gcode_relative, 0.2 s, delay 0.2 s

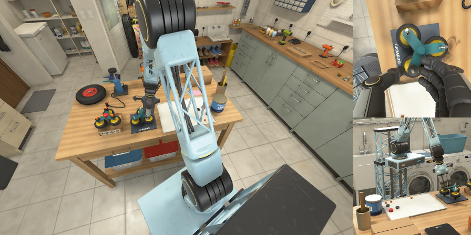R 653 -38 992, 11 19 -98, 86 -52 0, 36, tips 0 -31 176, 30 28 178, 0 28 178, -30 29 178. Camera 4 159 1711, 54 -36 -76, -56 -83 0

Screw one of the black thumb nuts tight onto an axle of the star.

G91 G1 X0.0 Y0.0 Z0.0 A0.0 B0.0 C0.0 S35.8
